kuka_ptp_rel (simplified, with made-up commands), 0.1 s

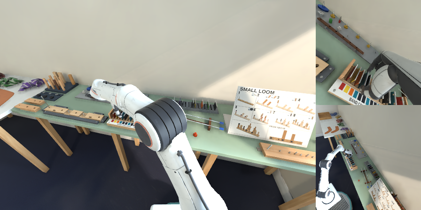R joints -41 33 75 -58 67 54, 670 385 77, 0 -6 -100, 97 -25 2, 35, tips 22 26 177, 22 104 178, 9 62 94, -14 59 84, -31 57 76. Torso joints 364. Camera 27 157 643, 78 -1 -62, -1 -100 0

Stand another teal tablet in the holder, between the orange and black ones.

GRIP(20.1)
